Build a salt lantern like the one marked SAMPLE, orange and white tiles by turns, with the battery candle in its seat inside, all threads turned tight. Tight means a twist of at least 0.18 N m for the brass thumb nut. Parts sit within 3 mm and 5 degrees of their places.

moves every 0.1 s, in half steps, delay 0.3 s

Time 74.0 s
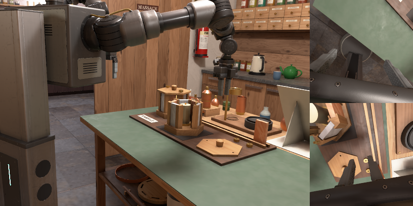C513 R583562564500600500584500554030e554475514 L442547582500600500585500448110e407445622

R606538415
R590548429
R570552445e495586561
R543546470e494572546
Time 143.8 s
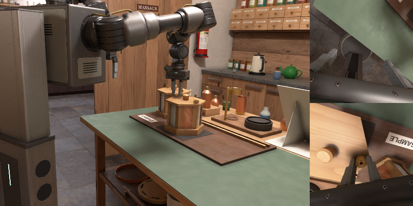C513 R530570596500600501418500557024e545479540 L442547582500600500585500448110e407445622

R498500499499632502500
R497500501499632502500e499502502
R497500501500632500500e499498502
R497500501500632500500
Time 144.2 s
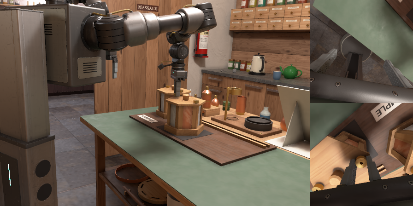C513 R530570595500600500482500598024e545479540 L442547582500600500585500448110e407445622

R497500501500632500500e499500502
R499500502500632500500e500498500
R499500502500632500500
R499500502500632500500e500500500
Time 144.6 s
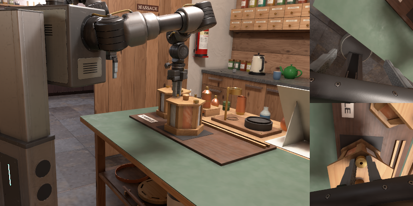C513 R530570595500600500573500568024e545479541 L442547582500600500585500447110e407445622

R499500502502606501500e498492499
R499500502502558501500
hold
hold
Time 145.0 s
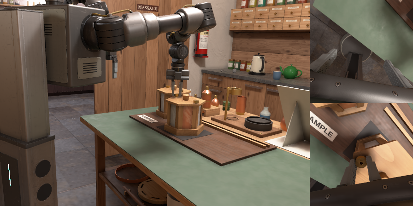C513 R530570595500600500600500497024e545479541 L442547582500600500585500448110e407445622

R499500502500500500500
hold
hold
R499500502500500500510
R499500502500500500509
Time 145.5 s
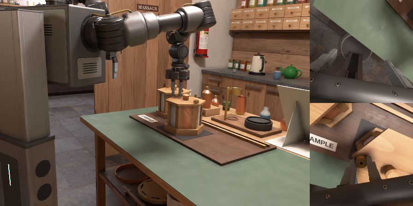C513 R529570595500600500592500461024e545478541 L442547582500600500585500448110e407445622

hold
hold
R501500498500492500500
R501500498500450500500
R501500498500404500500
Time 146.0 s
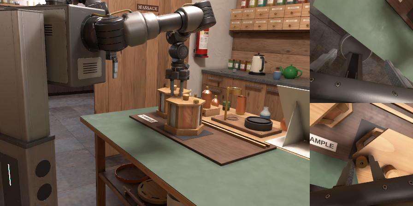C513 R529570596500600500592500461034e545478541 L442547582500600500585500448110e407445622

R500500500500374500500e493480503
R499500502500368500500
R497498501500368500500
R498500499500368500500
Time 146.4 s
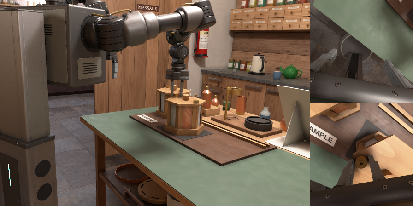C513 R530570595500600500600500491033e545477541 L442547582500600500585500448110e407445622

R501500498500368500500
R500498500500370500500
R500498500500370500500e500502500
R500498500500368500500
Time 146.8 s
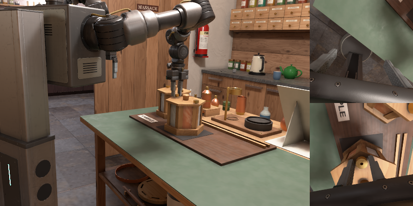C513 R529570595500600500570500572033e543474542 L442547582500600500585500448110e407445622

R500500500500368500500e504506498
R500500500500366500500
R498502499500368500500e501500498
R500500500500368500500e504508498
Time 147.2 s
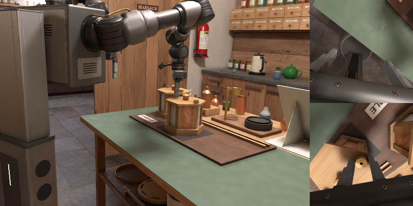C513 R530570595500600500490500599033e543473542 L442547582500600500585500448110e407445622

R500500500502366501500
R500500500502368501500
R500500500500366500500e498494499
R497498501500368500500
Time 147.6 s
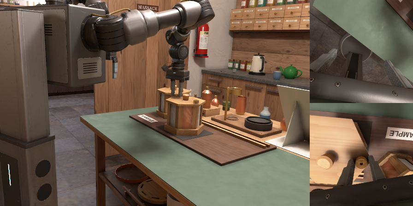C513 R529570595500600500416500554033e543473542 L442547582500600500585500447110e407445622

R500498500500368500500e501502498
R500500500500368500500
R500500500500368500500e504506498
R500500500500368500500
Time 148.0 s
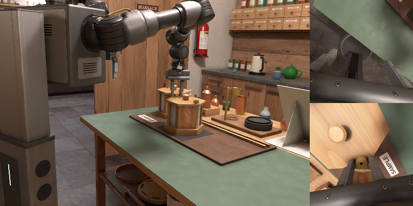C513 R530570595500600500405500469033e543473542 L442547582500600500585500447110e407445622

R500500500500368500500
R500500500500374500484
R498498499500416500500
R500498500500464500500
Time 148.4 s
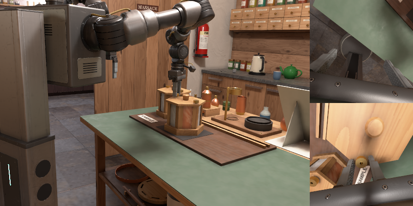C513 R530570595500600500464500407033e543473542 L442547582500600500585500448110e407445622

hold
hold
hold
R500500500500508500491
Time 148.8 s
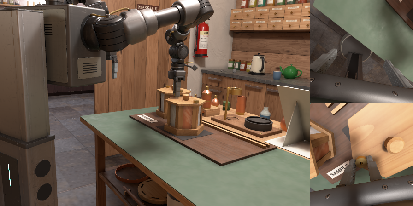C513 R529570595500600500522500402026e541470543 L442547582500600500585500448110e407445622

R500500500500550500500
R500500500500596500500
R500500500500626500500
R500500500500630500500
